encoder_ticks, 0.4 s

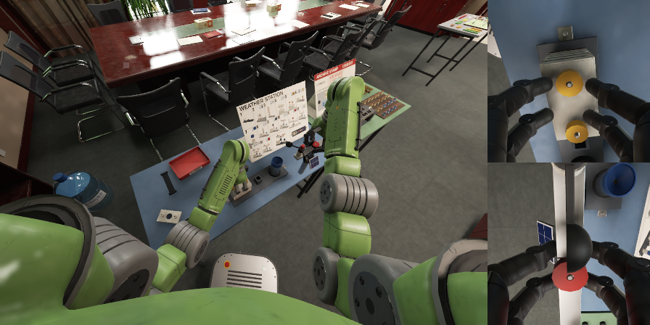R joints 6 12 83 18 120 149 75, 575 -246 273, 0 0 -100, 78 63 0, 16, tips 19 -15 145, 18 17 146, -18 17 145, -18 -16 145. L joints -20 -22 66 65 125 141 -5, 441 69 118, 0 0 -100, 87 50 0, 31, tips 18 23 147, 18 -24 147, -18 -23 147, -18 23 146. Torso joints 749. Base. Camera 106 6 804, 56 6 -83, 10 -99 0
2112,2185,2991,2253,3408,3738,2899,16,19,-15,145,18,17,146,-18,17,145,-18,-16,145,1823,1799,2799,2790,3474,3648,1991,31,18,23,147,18,-24,147,-18,-23,147,-18,23,146,749,0,0,2048

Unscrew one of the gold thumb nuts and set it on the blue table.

2112,2187,2992,2251,3407,3739,2897,2,19,22,120,18,-37,98,-18,-36,101,-18,36,102,1812,1702,2915,2740,3522,3584,1410,32,18,24,147,18,-24,146,-18,-23,147,-18,23,146,749,0,0,2048
